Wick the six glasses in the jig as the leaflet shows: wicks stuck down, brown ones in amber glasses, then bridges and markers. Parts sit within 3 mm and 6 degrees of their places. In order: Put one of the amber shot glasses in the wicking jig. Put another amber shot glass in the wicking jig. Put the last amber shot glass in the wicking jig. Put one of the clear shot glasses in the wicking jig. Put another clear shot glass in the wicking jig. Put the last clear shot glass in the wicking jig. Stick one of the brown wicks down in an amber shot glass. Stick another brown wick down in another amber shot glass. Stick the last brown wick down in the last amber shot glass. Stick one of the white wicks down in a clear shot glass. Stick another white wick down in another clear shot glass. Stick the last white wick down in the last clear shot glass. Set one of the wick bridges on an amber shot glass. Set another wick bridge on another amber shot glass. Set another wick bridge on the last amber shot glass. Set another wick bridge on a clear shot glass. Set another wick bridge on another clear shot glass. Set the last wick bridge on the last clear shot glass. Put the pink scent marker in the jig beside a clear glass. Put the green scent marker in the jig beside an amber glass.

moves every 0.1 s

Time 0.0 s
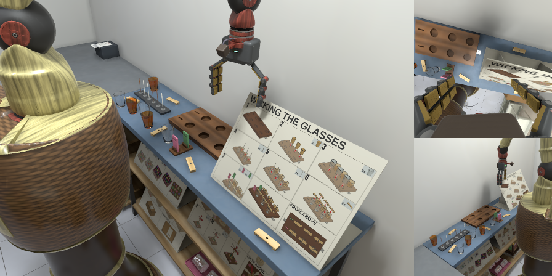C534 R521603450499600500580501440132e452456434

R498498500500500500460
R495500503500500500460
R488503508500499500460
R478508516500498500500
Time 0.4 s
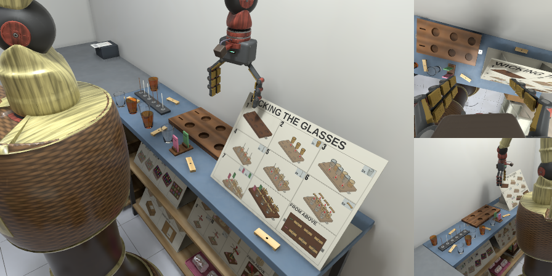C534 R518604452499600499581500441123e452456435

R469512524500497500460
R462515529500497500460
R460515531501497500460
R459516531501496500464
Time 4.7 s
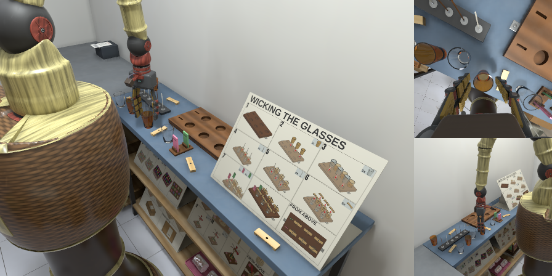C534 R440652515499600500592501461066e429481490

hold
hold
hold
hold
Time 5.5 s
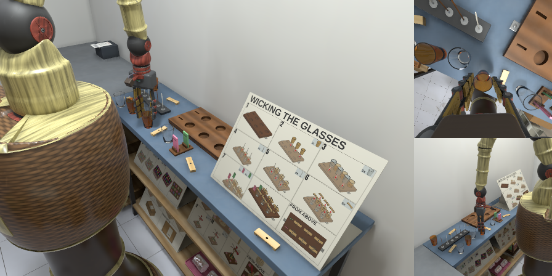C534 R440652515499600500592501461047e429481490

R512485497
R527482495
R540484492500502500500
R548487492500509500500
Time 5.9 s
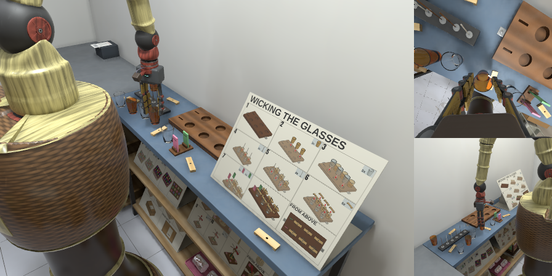C534 R450646513499600500592501460047e434477484

R551490492500515499500
R553492492499516499500
R554493490499514499500
R555493491500513499500
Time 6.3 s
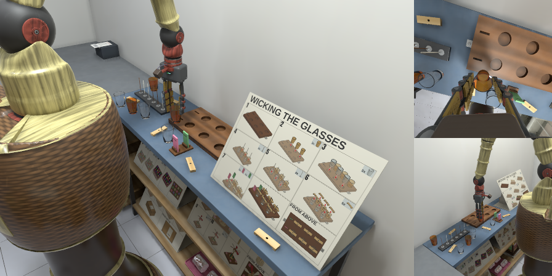C534 R472643510499600499582501442047e446477478

R556494490500513499500
R556495491500515499500
R555496491500516499500
R552498491499513499500
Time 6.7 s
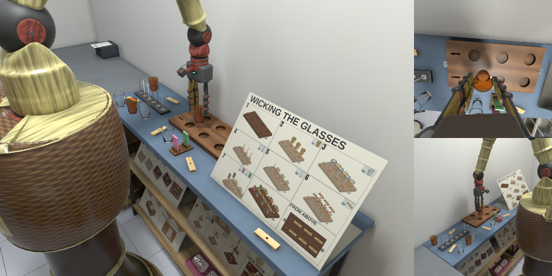C534 R492641507499600500570501428047e457480473

R547500492499510499500
R538504494
R527507495500502499500
R513507497
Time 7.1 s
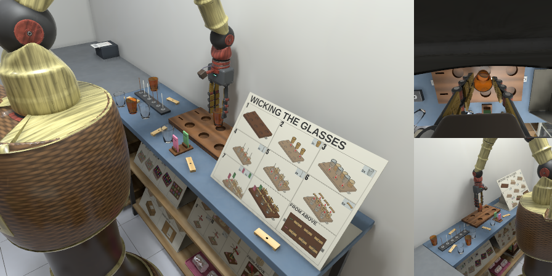C534 R512643504498600499561500421047e466485471

R504505499
R499502501
hold
hold
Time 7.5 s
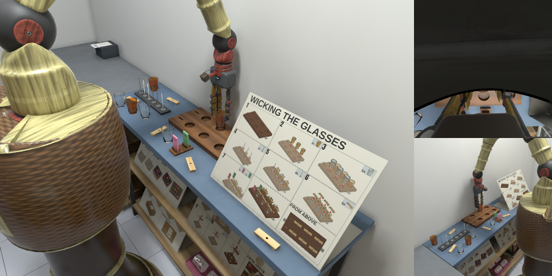C534 R513645504499600499561500421047e467487471

hold
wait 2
R498498500
R497498500
hold
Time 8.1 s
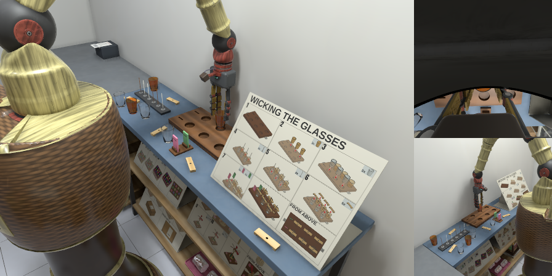C534 R513645504499600499561500421047e467487472

hold
hold
R499504499
R499510499
R499511499
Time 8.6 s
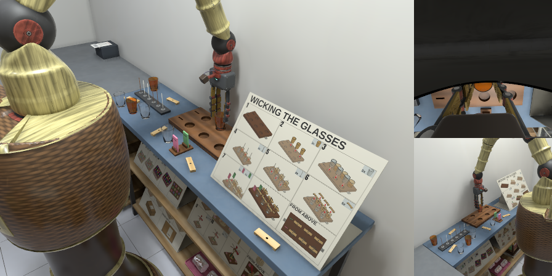C534 R513647504499600499561500421047e468489472

R499507500501499500514
R499503499
hold
hold
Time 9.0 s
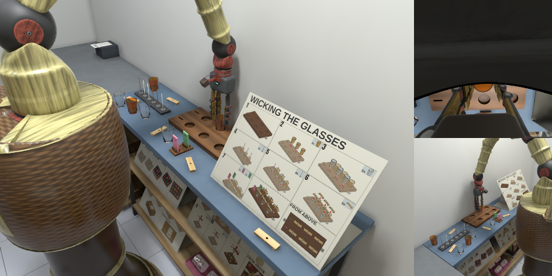C534 R513650504499600500561501421047e469490472

hold
hold
hold
hold
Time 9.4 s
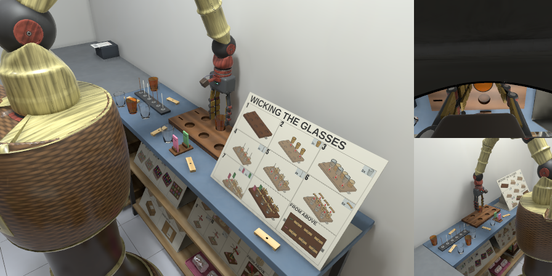C534 R513650504499600500561501421061e469490472

R499489500
R498479501
R494470506
R487468512500500500504
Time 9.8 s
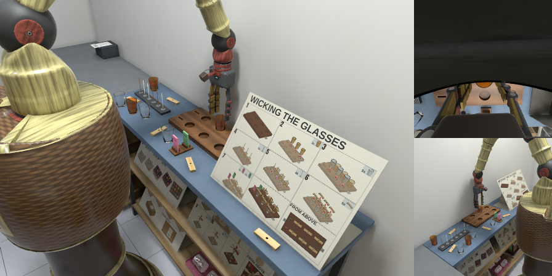C534 R512643505499600500561501421061e466485471

R478474525
R469484536
R465494543
R464498544
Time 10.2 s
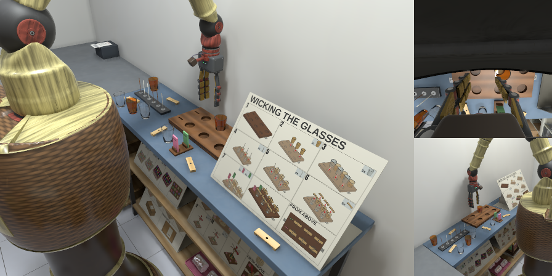C534 R501636519500600500561500421065e457480477

R464501543
R464500542
R464500541
R464500542
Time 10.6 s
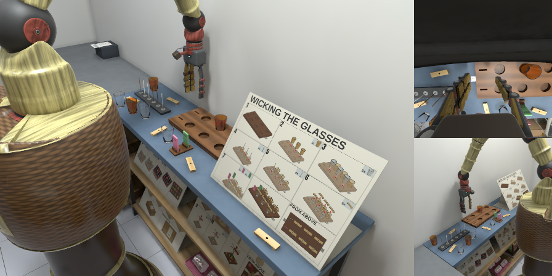C534 R488637535500600499561499421065e448482488

R464501542
R465501542
R465500542
R465500541
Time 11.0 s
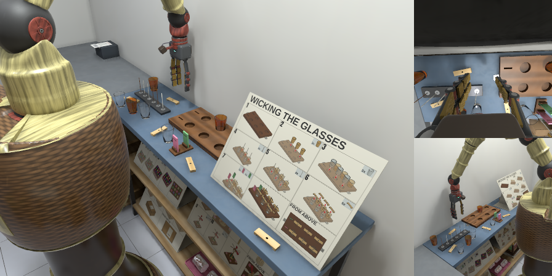C534 R471638555500600499561499421065e439486498

R465500542
R465500542
R465501541
R466500541
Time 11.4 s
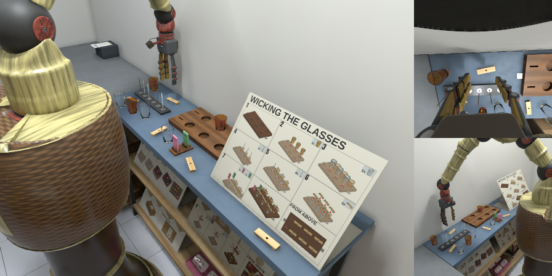C534 R458639571500600499561499421065e430491507

R466500542
R465500541
R466502540500501501500
R468504538
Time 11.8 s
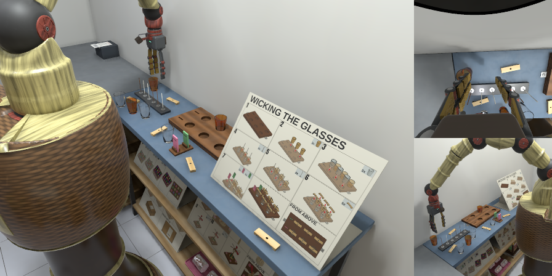C534 R441640592500600499561499421065e422499516

R475508530501500500500
R482509520
R491508508
R498505502
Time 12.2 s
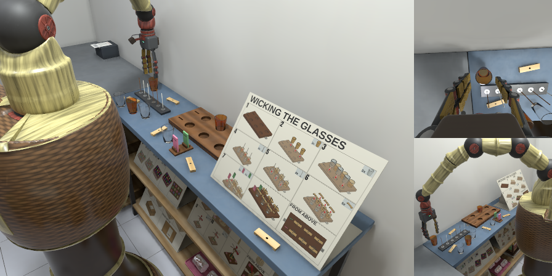C534 R433644602500600499561499421065e417507521

hold
hold
hold
hold
hold
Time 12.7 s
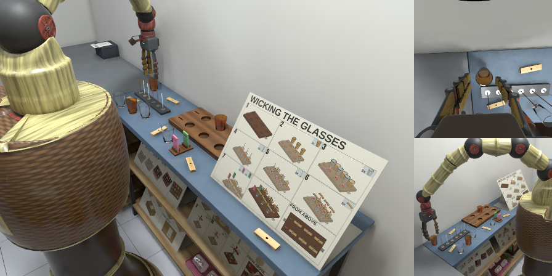C534 R433645602500600499561499421065e417508521

hold
R501498497
hold
hold
hold
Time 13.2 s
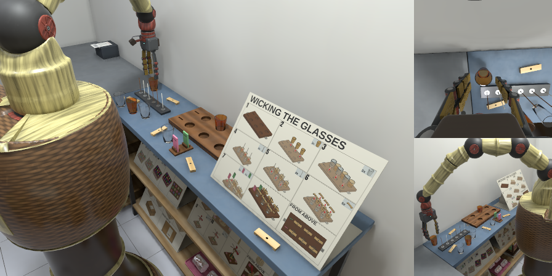C534 R433645601500600499561499421065e417508521

R502502498
R503507498500500501500
R503512498
R501514499
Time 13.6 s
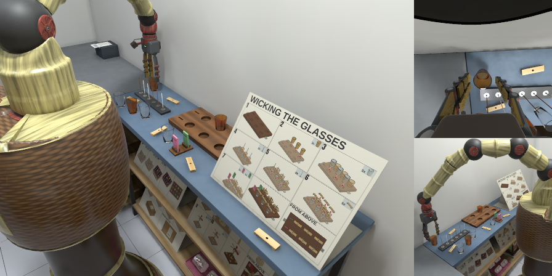C534 R434649601499600499561500421065e418511522

R500511499
R499506498
hold
hold
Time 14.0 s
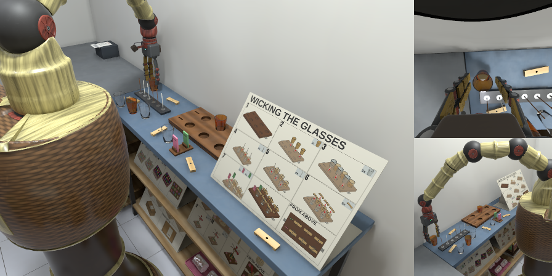C534 R434652601499600499561500421065e418513523

hold
R500498499500500500479
hold
hold
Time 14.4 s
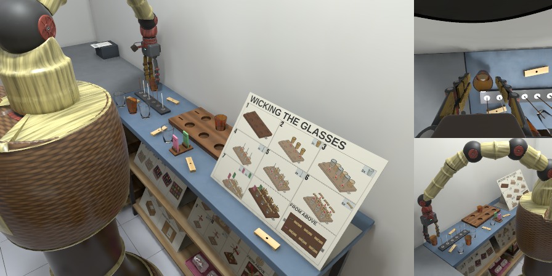C534 R434652601499600499561500421065e418513523

hold
hold
hold
R501498498
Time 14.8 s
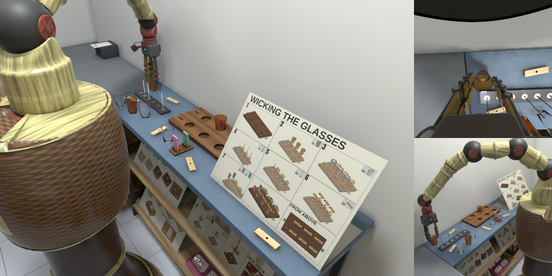C534 R434652601499600499561500421047e418513523

hold
R501497498
R503493495
R507489489
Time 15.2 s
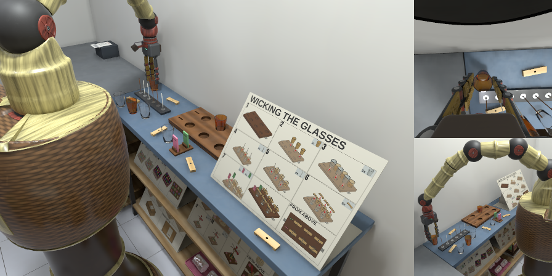C534 R435651600499600499561500421047e419513523

R517487478
R526487467
R533489459
R536491456
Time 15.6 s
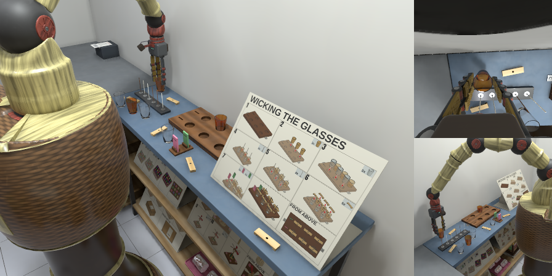C534 R446647587499600500561500421047e424503516

R536493455
R536493456
R536493455
R536493455499500499500
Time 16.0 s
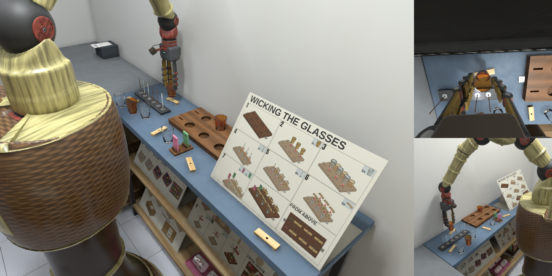C534 R460645570499600500561501421047e434495507

R536493455
R536493455
R537493455
R537493455
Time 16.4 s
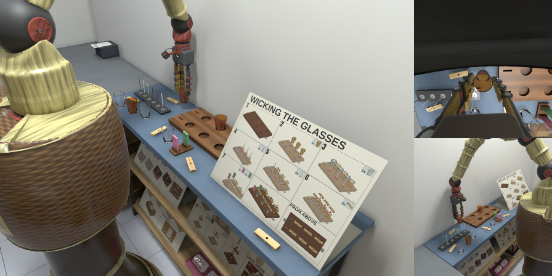C534 R475643552499600500561500421047e443489497

R536494455
R536495455
R536497456
R534499458
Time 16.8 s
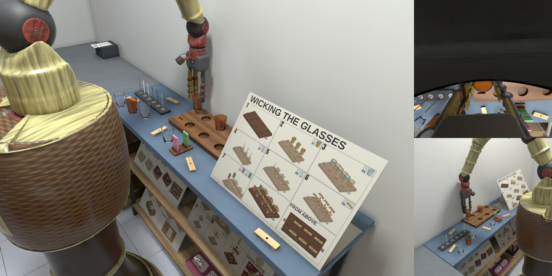C534 R490641534499600500561500421047e452485487

R527503466
R519507475
R510508487
R503506496
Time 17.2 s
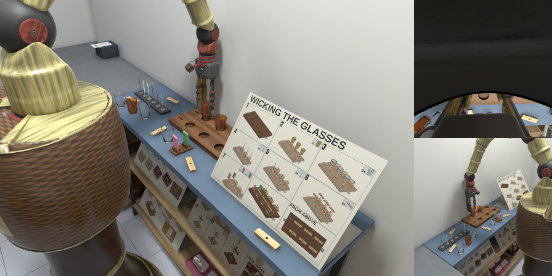C534 R499645523499600499561500421047e459487482

R499502500
R499499500500500499500
hold
hold
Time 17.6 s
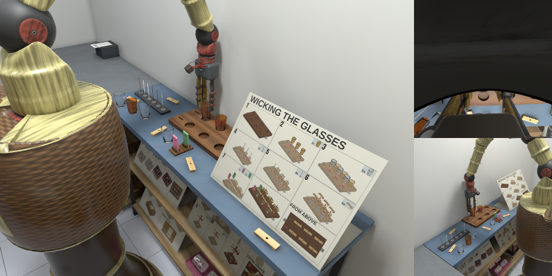C534 R499645523499600499561500421047e459488482

hold
hold
R499499501
hold
hold
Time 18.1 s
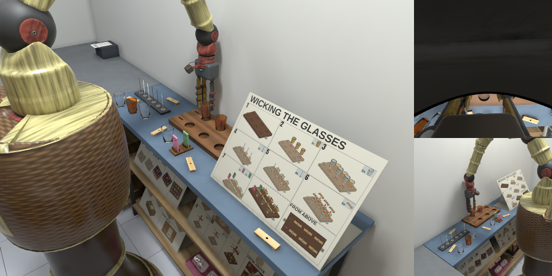C534 R499646523499600499561500421047e459488483

hold
R499504498
R499510498
R499511499
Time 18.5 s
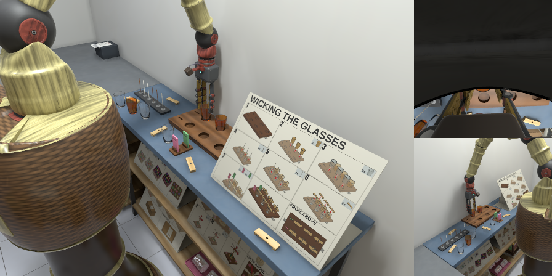C534 R499649523499600499561500421047e459489483

R500507499500500500514
hold
R499499499
hold
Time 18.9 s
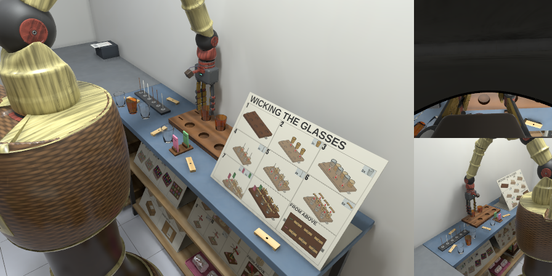C534 R499650523499600499561500421056e460491484

R499499499
hold
hold
hold
R500490499
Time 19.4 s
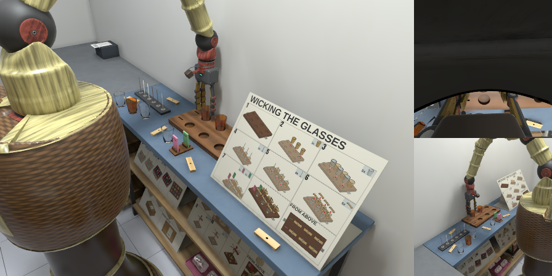C534 R499650523499600499561500421061e460491484

R499481499
R494471501
R485467502500500500504
R472470507501501500500
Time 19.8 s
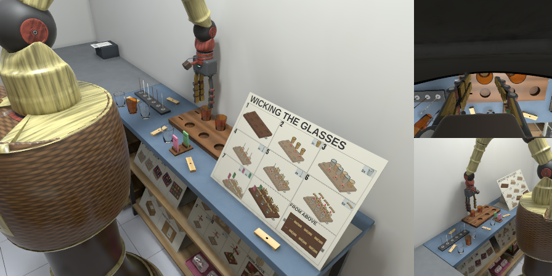C534 R496640524500600499561500421061e455483481

R459479511500502500500
R451489513500504501500
R449495514500506501500
R449499512500507501500
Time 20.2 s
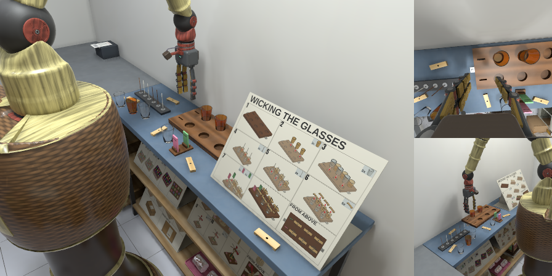C534 R478635529500600500556500417065e444476483

R449501512500506501500
R449503512500505501500
R449504511500505501500
R449504512500505501500
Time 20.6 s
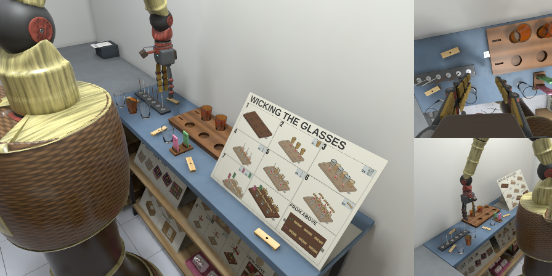C534 R456636534500600499549499413065e432475488

R449504512501505501500
R449505512501506501500
R450506512501507501500
R452508512500506501500
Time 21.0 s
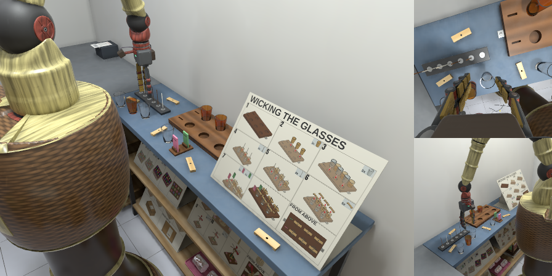C534 R434639540500600499541499409065e420476493

R456509510500504501500
R466509508
R476509505
R488508502
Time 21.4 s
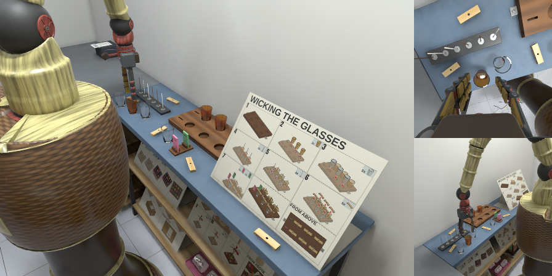C534 R420643543500600499538499408065e411479498

R496505500
R500501499
hold
hold
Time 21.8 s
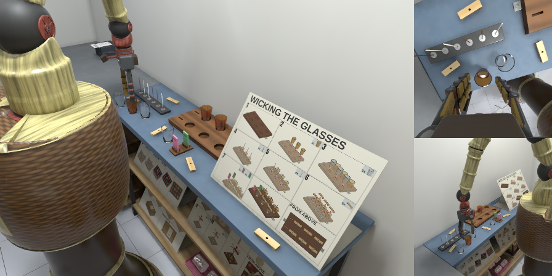C534 R418645544500600499538499408065e411481499

hold
R500505499
R500511499
R500514498
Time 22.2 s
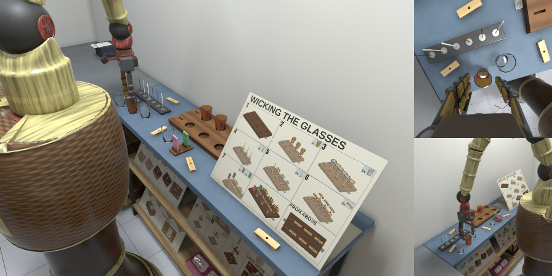C534 R418648544499600499538499408065e411483500

R500512499
R500508498
R500504498
hold
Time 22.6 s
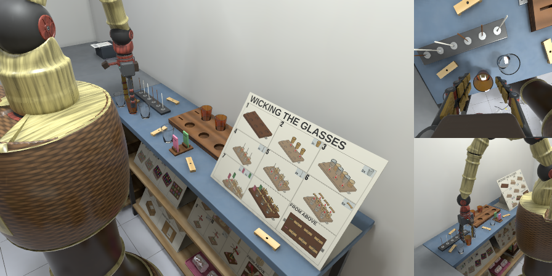C534 R418652544499600499538499408065e412486502

R500499498
R500499499500500500479
hold
R500498499
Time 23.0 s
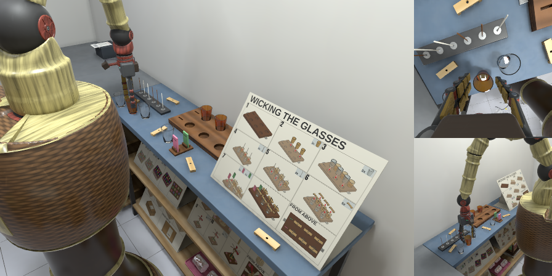C534 R418652544499600499538499408065e411486503

hold
hold
hold
hold
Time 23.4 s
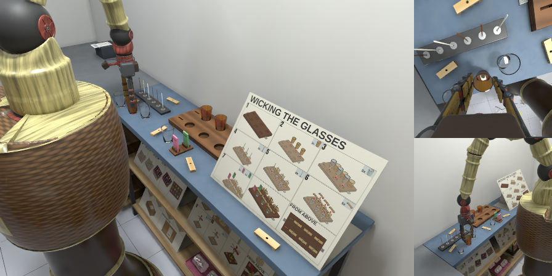C534 R418652544499600499538499408047e411486503

hold
R501497499
R501489498
R501478498
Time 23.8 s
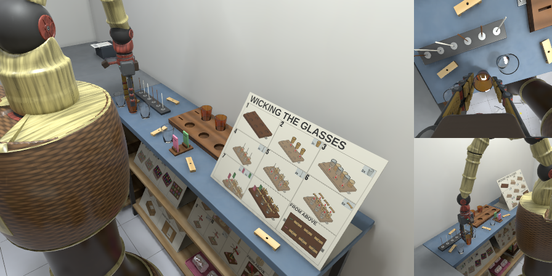C534 R418650544499600499538499408047e412485502

R504464497
R509455494
R517450490
R525453485
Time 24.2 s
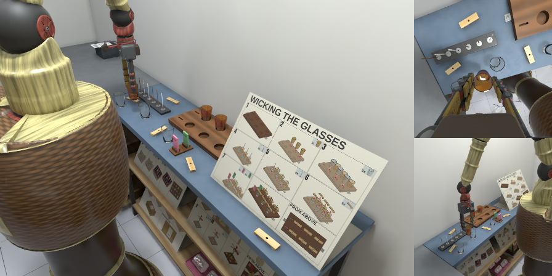C534 R423632541499600500538500408047e412472492

R535462481500498500500
R542472477500497500500
R547483474499496500500
R549491473499495500500
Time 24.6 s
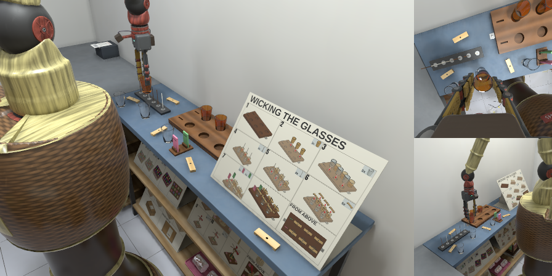C534 R441621532499600500543500410047e420463480

R550498472499495499500
R550502472499496499500
R550504471500497499500
R550505471500497499500
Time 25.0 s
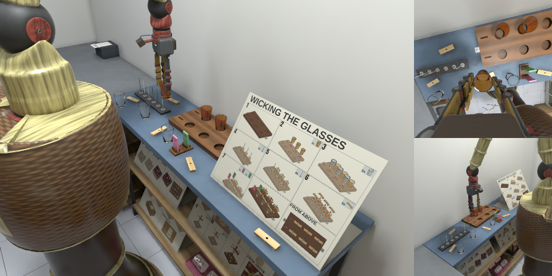C534 R459622522498600500547501412047e431464475

R550505471499497499500
R550504472499496499500
R550504472500496499500
R550504472500497499500
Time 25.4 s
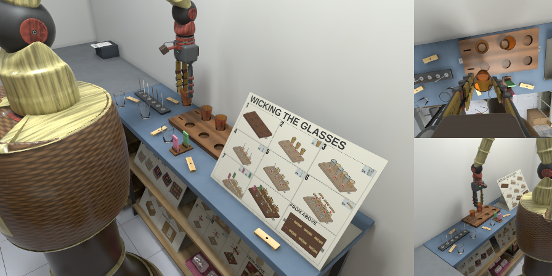C534 R483625510498600500552501415047e443466470

R550504472499497499500
R550504472499496499500
R550506472500496499500
R549507472500496499500
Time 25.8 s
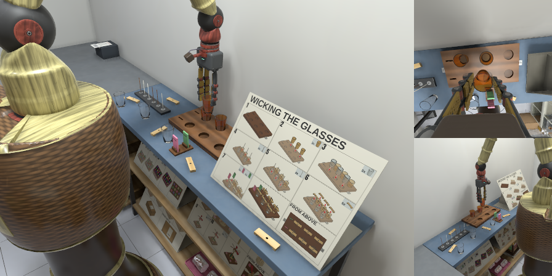C534 R503627499498600500557501418047e455470464

R548511472500495498500
R547515474499495498500
R543522476
R537527479
